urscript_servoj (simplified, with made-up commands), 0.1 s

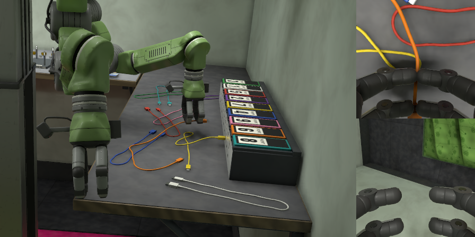R joints 80 -23 65 73 144 111 -27, 160 -661 130, 7 -40 -91, 1 91 -40, 26, tips 18 -21 130, 18 21 130, -18 21 130, -18 -21 131. L joints -26 -2 25 89 124 141 64, 446 28 39, 6 1 -100, -5 100 0, 0, tips 18 8 131, 18 -6 131, -18 -9 129, -18 9 129. Torso joints 747. Base. Camera 190 -1385 523, 14 94 -31, 99 -12 8
right: servoj([1.4042, -0.4020, 1.1422, 1.2719, 2.5198, 1.9350, -0.4686])
right: rq_move(202)
right: set_thumb([0.018, -0.021, 0.130])
right: set_index([0.018, 0.021, 0.130])
right: set_middle([-0.018, 0.021, 0.130])
right: set_ring([-0.018, -0.021, 0.131])
left: servoj([-0.4535, -0.0348, 0.4389, 1.5542, 2.1576, 2.4537, 1.1132])
left: rq_move(255)
left: set_thumb([0.018, 0.008, 0.131])
left: set_index([0.018, -0.006, 0.131])
left: set_middle([-0.018, -0.009, 0.129])
left: set_ring([-0.018, 0.009, 0.129])
set_torso([0.747])
set_base([0.000, 0.000, 0.0000])

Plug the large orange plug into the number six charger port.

right: rq_move(203)
right: set_thumb([0.018, -0.021, 0.131])
left: servoj([-0.4580, -0.0027, 0.4107, 1.5219, 2.2275, 2.3679, 1.0119])
left: set_thumb([0.018, 0.004, 0.129])
left: set_index([0.018, 0.002, 0.127])
left: set_middle([-0.018, -0.007, 0.128])
left: set_ring([-0.018, 0.007, 0.128])
